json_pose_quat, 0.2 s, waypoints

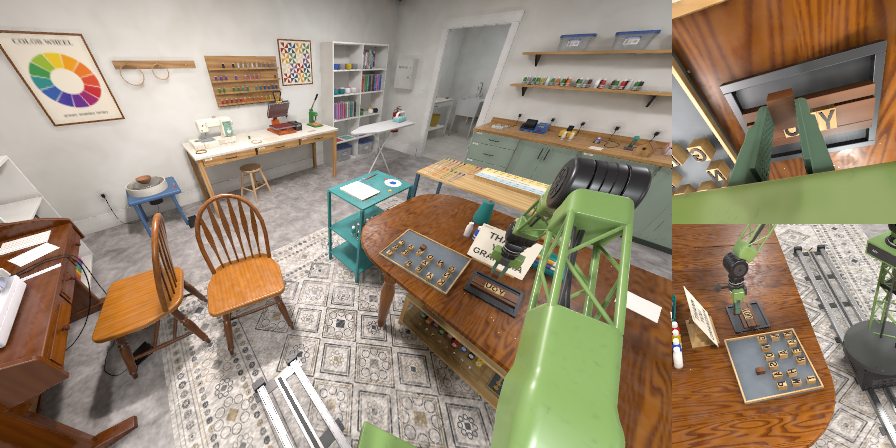R 966 -200 65, 0 0 -100, -38 -92 0, 25. Base. Camera 21 228 879, 75 31 -59, 38 -93 0
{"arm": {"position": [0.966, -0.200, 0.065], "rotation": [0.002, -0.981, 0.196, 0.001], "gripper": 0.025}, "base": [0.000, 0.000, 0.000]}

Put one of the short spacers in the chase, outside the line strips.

{"arm": {"position": [0.948, -0.248, 0.063], "rotation": [0.001, -0.980, 0.197, 0.002], "gripper": 0.012}}
